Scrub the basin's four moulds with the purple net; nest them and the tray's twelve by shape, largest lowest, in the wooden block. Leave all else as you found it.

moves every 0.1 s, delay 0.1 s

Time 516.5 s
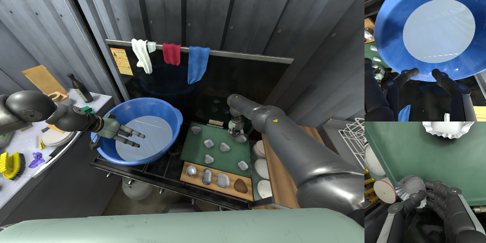C551 R596682370525596485419529550000t500493644i523507646m500508646r477505646e580576317 L434619332527587542416500555026t500523645i523398629m500479646r477397629e358547255 E498550

R492480472499502500500t500509496i500494498m500492497r500495498e540475493
R488490459498504499500e536480489
R486496450498504499500e532486489
R485499445498504498500i500495498
R484500445498505498500e521495489
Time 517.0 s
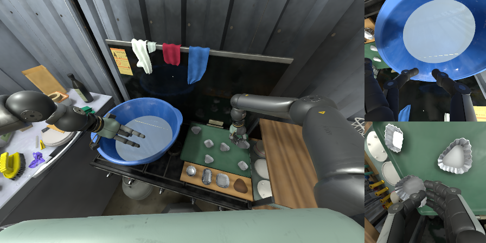C551 R591676352527595482422532554000t500493644i523506646m500508646r477505646e598566313 L434619332527587542416500555026t500523645i523398629m500479646r477397629e357547256 E498550

R484500446498505499500e515493492
R485500446498505499500e514496492
R485501445497505499500e510498494
R485500446497505498500e505497497
R485500446498505498500e504500497
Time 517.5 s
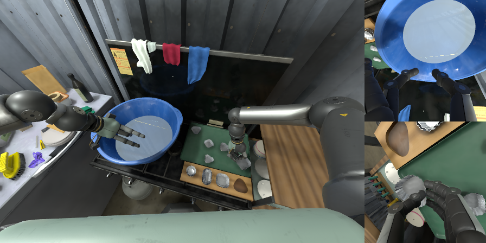C551 R583676323528593477428536560000t500493644i523506646m500508646r477505646e608563307 L434619332527587542416500555026t500523645i523398629m500479646r477397629e357547256 E498550

R485501447498505498500e505504496
R487500451498504499500e502508497
R489499459498504499500
R492500469499503499500m500491496
R496500483
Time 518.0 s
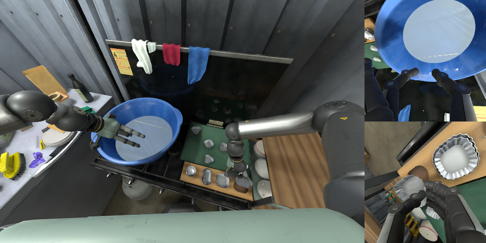C551 R576677298529592472434540564000t500493644i523506646m500508646r477505646e610565306 L434619332527587542416500555026t500523645i523398629m500479646r477397629e357547256 E498550

hold
R500499499
hold
R501501499500500501500
R503505498504500505500
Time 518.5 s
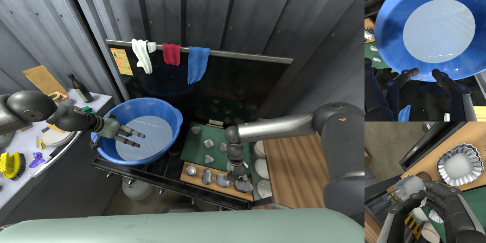C551 R575677296529592472435540564000t500493644i523506646m500508646r477505646e610566305 L434619332527587542416500555026t500523645i523398629m500479646r477397629e357547256 E498550

R506509497508500508500
R507512497508500508500
R506513497506500507500
R503512499504500504500
R501510499
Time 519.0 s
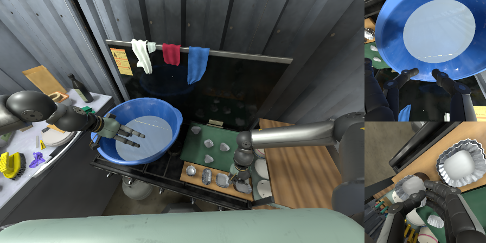C551 R577683295518597482431525568000t500493644i523506646m500508646r477505646e620567297 L434619332527587542416500555026t500523645i523398629m500479646r477397629e357547256 E498550

R500506499
hold
Rt500508497
hold
hold
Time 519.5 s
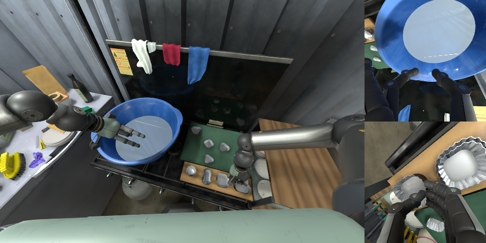C551 R578685295517597483431524568000t500492644i523506646m500508646r477505646e620568296 L434619332527587542416500555026t500523645i523398629m500479646r477397629e357547256 E498550

hold
hold
R499500500
R499500501t500506498i500496498m500493497r500497499
R499500501t500502499i500499499m500498499r500499499
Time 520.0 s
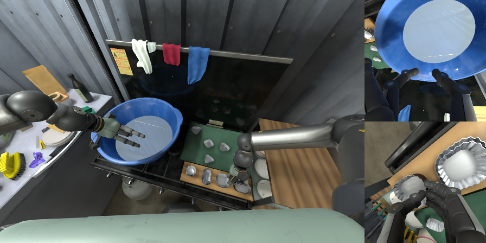C551 R577685296517597483431524568000t500492644i523506646m500508646r477505646e620569296 L434619332527587542416500555026t500523645i523398629m500479646r477397629e357547256 E498550

Rt500499500i500501500m500501500r500501500
hold
Rt500499500i500501500m500501500r500501500
Rt500499500i500501500r500501500
Rt500497500i500503500m500503500r500503500
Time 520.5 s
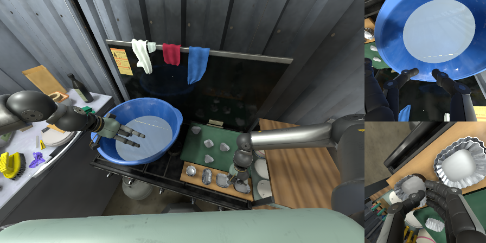C551 R577685296517597483431524568001t500491644i523508646m500510647r477507646e620569296 L434619332527587542416500555026t500523645i523398629m500479646r477397629e357547256 E498550

Rt500492500i500507500m500506500r500508500
Rt500493500
Ri500505501r500506501
hold
hold
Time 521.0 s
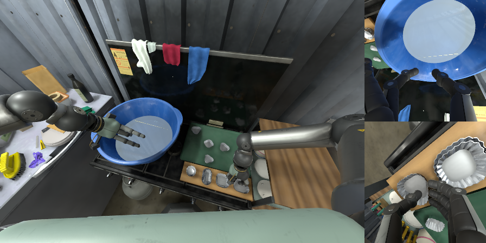C551 R577685296517597483431524568014t500484644i523515647m500515647r477515647e620569296 L434619332527587542416500555026t500523645i523398629m500479646r477397629e357547256 E498550

R500498499i500502500r500501500
R501490501
R501480504500499500500t500498501i500502500m500502500r500502500
R499474511500494500500t500494501i500505500m500505500r500505500e498484505
R495475518500485500500t500491500i500508500m500508500r500508500e493483511
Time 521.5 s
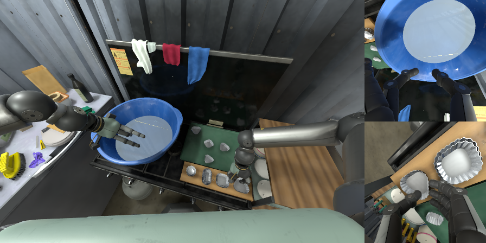C551 R577679297517597483430524567016t500482645i523517647m500516647r477516647e621566295 L434619332527587542416500555026t500523645i523398629m500479646r477397629e357547256 E498550

R488483528500471500500t500492500i500508500m500508500r500508500e481486521
R482492535500458500500i500505500
R479496539500452499500
R479497540500451500500
R480497539500451500500e479492516
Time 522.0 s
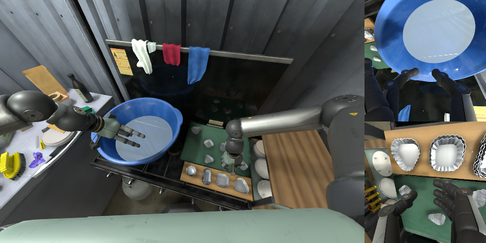C551 R568673317524597500403524500033t500474645i523525647m500525647r477525647e608560307 L434619332527587542416500555026t500523645i523398629m500479646r477397629e358547256 E498550

R481497539500451500500e482490513
R481497539501452500500e491497506
R481497539501451501500e499500500
R481498540500450501500
R482498540500451500500
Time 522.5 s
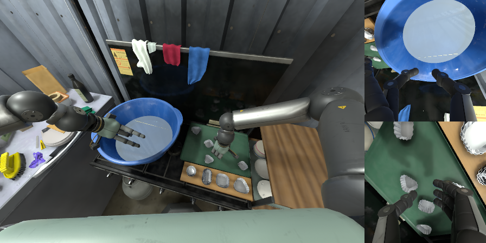C551 R557672339514597519441524423034t500474645i523525647m500525647r477525647e603557311 L434619332527587542416500555026t500523645i523398629m500479646r477397629e357547256 E498550

R482497540500451500500
R481496540500451500500e494490505
R481497540500451501500e490489507
R481497541501450501500e490500505 Le501499502
R481496541501451500500e491511505 Le501498503
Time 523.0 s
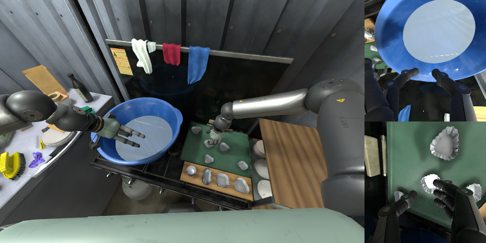C551 R546670362494597523525524406034t500474645i523525647m500525647r477525647e599553313 L434619332527587542416500555026t500523645i523398629m500479646r477397629e358546256 E498550

R482497540500451500500e480511510
R484497536500457500500
R486497530501464500500
R492498517501478500500
R498498505e495506501
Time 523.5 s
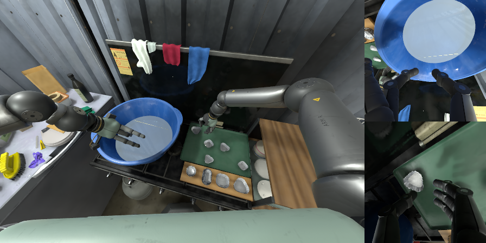C551 R538669379481597514578524443034t500474645i523525647m500525647r477525647e589555317 L434619332527587542416500555026t500523645i523398629m500479646r477397629e358546255 E498550

Re501505499
hold
hold
R499506500t500502500i500498500m500498500r500498500
R497513500t500505500i500495500m500494500r500495500
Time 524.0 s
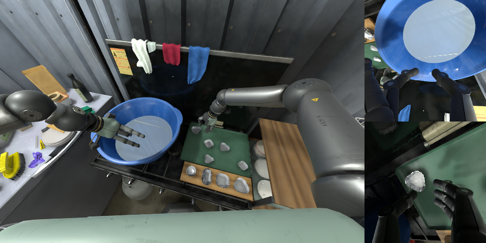C551 R538669379480597514580524445034t500474645i523525647m500525647r477525647e588556318 L434618332527587542416500555026t500523645i523398629m500479646r477397629e357546256 E498550

R495516500t500505500i500495500r500495500
R495515501t500505500i500495500m500495500r500495500
R496516501500501500500t500504499i500498499m500498499r500498499
R496516501t500501500i500499500m500498500r500499500
R496515500t500502500i500499500m500498500r500499500
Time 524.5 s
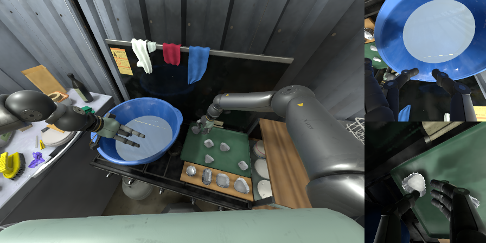C551 R535678380481597514579524444021t500480645i523519646m500519646r477519646e584562319 L434618332527587542416500555026t500523645i523398629m500479646r477397629e358546256 E498550

R497513500t500506498i500497499m500496499r500497499
R497512501t500501500i500499500m500499500r500500501
R498511501i500499500m500499500r500499500
R498510500501500501500i500501501m500501501r500501501
R500508500t500503500i500499500m500498500r500498500
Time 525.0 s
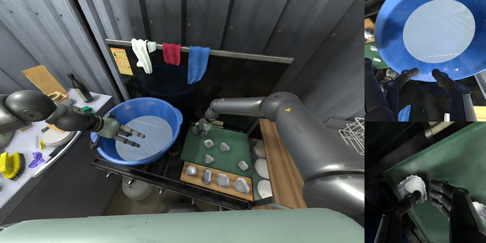C551 R533685381480597514579524444017t500482644i523518646m500516646r477518647e579568319 L434618332527587542416500555026t500523645i523398629m500479646r477397629e358546256 E498550

R501505499502500502500t500500501i500499500m500499500
R501502499502500504500t500501500
R501500499503501504500t500505498i500496499m500496499r500496499
R501501498503500503500t500510496i500494498m500494498r500495498
R502501498503500503500t500510496m500494498r500495498
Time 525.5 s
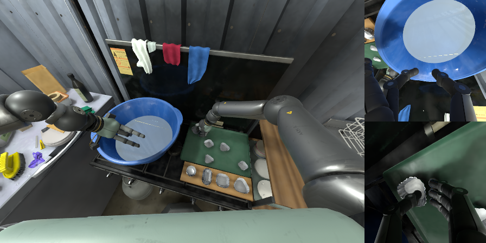C551 R533688381475595518578530445009t500486643i523514646m500513646r477514646e582571318 L434618332527587542416500555026t500523645i523398629m500479646r477397629e358546256 E498550

R501501499502500504500t500504499i500498500m500497500r500498500
Rt500505499i500497500m500497500r500497500
Rt500505498i500496499m500497499r500496499
Rt500505498m500496499
R500498499t500505498i500497499m500495498r500497499
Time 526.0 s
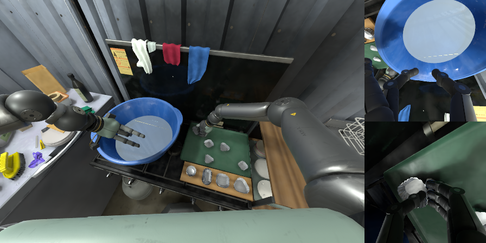C551 R533688381472594520577534446000t500493641i523509644m500510645r477509644e584571317 L434618332527587542416500555026t500523645i523398629m500479646r477397629e358546256 E498550

R500490499t500504499i500498500
R501480498r500498500
R502472496i500498500m500494498
R505470492500503500500t500504499r500498500
R509476481501518500500t500505498i500498499
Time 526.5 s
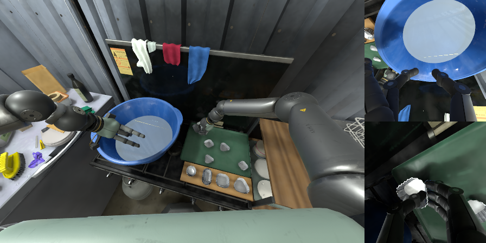C551 R534678380473594520576534444000t500493642i523508645m500509645r477507645e590564316 L434618332527587542416500555026t500523645i523398629m500479646r477397629e358546255 E498550

R514486469501534499500i500498499m500494498e529493488
R517493460501543499500i500497499r500498499e526499487
R518496458501546500500r500497499e519505489
R519500457501546499500e510510493
R519500457501546499500e501512497
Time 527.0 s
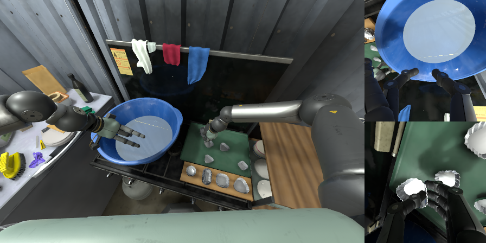C551 R542674363492594534526535410000t500494642i523507645m500509646r477507645e602563311 L434619332527587542416500555026t500523645i523398629m500479646r477397629e357546256 E498550

R518499459502545499500e494513501
R518500460501545499500m500494498e486513505
R518500461501544499500
R519500460501545498500t500506498e480509509
R519501459500545498500e477497513
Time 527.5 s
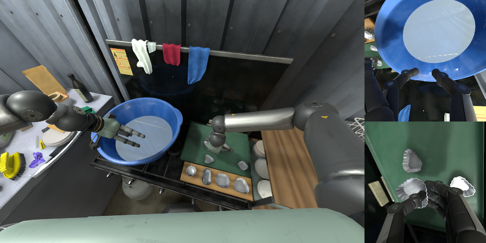C551 R552674341522593530451537421000t500493642i523507645m500509646r477507645e600569311 L434619332527587542416500555026t500523645i523398629m500479646r477397629e358546256 E498550

R520500460500546498500e474484516
R521500460501546498500e478479514
R522499459501547498500e482476511
R522499458500547499500e493480505
R522499459500547499500i500497499m500493497r500497499e512493496
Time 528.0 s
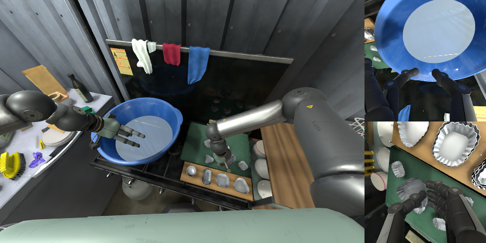C551 R565674316539592501408539492000t500494642i523507645m500509646r477507645e590560317 L434619332527587542416500555026t500523645i523398629m500479646r477397629e358546256 E498550

R523500459500547499500
R523500459500546499500
R520500463501541499500
R516500469501534499500
R510500481500521499500
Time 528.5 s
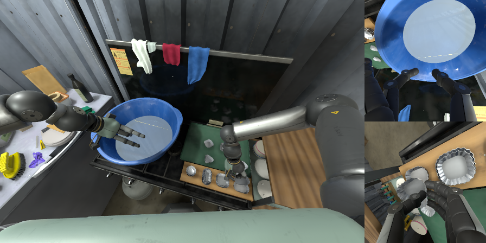C551 R574675297532592476427540555000t500494642i523507645m500509646r477507645e604562310 L434619332527587542416500555026t500523645i523398629m500479646r477397629e357546256 E498550

hold
R500499499
hold
R500500499500500501500
R503504498504500504500
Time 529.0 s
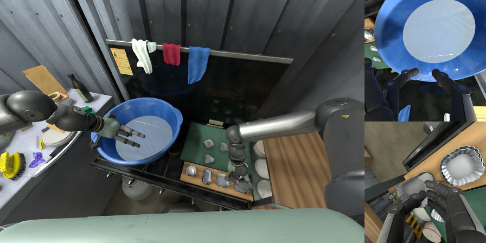C551 R576674294529591472435541564000t500494642i523507645m500509646r477507645e610563306 L434619332527587542416500555026t500523645i523398629m500479646r477397629e358546256 E498550

R505509498508499509500
R505512497509498510500
R505513498508499508500
R503512499505499505500
R501511499e505511492
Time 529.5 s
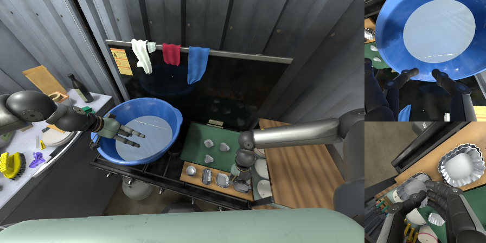C551 R577680294517597484429524567000t500494642i523507645m500509646r477507645e620564297 L434619332527587542416500555026t500523645i523398629m500479646r477397629e357546256 E498550

R500508499501500500500
hold
hold
hold
hold
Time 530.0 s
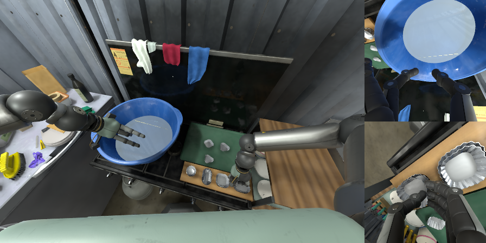C551 R578683294516597485429522567000t500494642i523507645m500509646r477507645e622567294 L434619332527587542416500555026t500523645i523398629m500479646r477397629e357546256 E498550

Rt500505498m500494498
Rt500502499i500499499m500497499r500499499
Rt500499500i500501500m500501500r500501500
hold
Rt500499500i500501500m500501500r500501500
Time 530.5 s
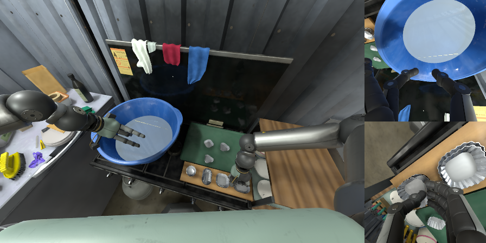C551 R578683294516597485429522567000t500493643i523508645m500510646r477508645e622567294 L434619332527587542416500555026t500523645i523398629m500479646r477397629e357546256 E498550

Rt500499500i500501500m500501500r500501500
Rt500498500i500503500m500502500r500503500
Rt500496500i500504500m500504500r500504500
Rt500496500
Rt500496501r500503501
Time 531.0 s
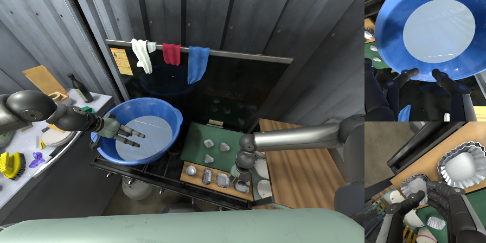C551 R578683294516597485429522567007t500489643i523512645m500514646r477512645e622567294 L434619332527587542416500555026t500523645i523398629m500479646r477397629e357546256 E498550

R500499500t500497501i500502501
R501493501
R501484504t500498501m500501500r500502500
R500479512500499500500t500493501i500505501m500505500r500506501
R497478521500497500500t500490501i500509501m500508500r500509501
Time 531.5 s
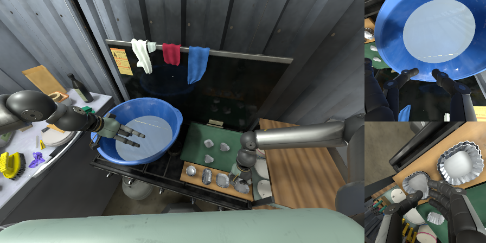C551 R578679296516598485429522567012t500486644i523514646m500515646r477514646e623565294 L434619332527587542416500555026t500523645i523398629m500479646r477397629e357546256 E498550

R492483534500494500500t500489501i500510501m500509500r500510501
R488490546499491499500r500507500
R485495553499489499500t500495500i500504500e468493530
R484496554500489499500
R484495555501489500500
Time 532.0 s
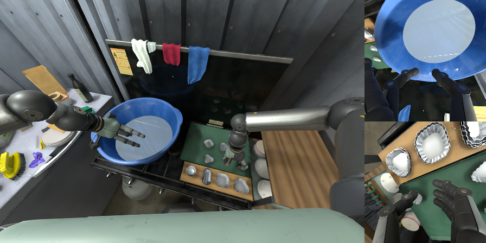C551 R571672321520597487419524554033t500474645i523524647m500525646r477525647e611559306 L434619332527587542416500555026t500523645i523398629m500479646r477397629e358546256 E498550

R485495554500489500500
R486495552500489499500
R486495549501489499500e464496519
R488496541501491500500e469497515
R492496531501493500500e476500511
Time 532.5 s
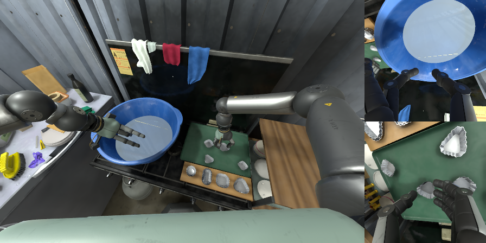C551 R564670346522597490411524538033t500474645i523525647m500525646r477525647e596558314 L434619332527587542416500555026t500523645i523398629m500479646r477397629e358546256 E498550

R496498516e485500506
hold
hold
hold
hold
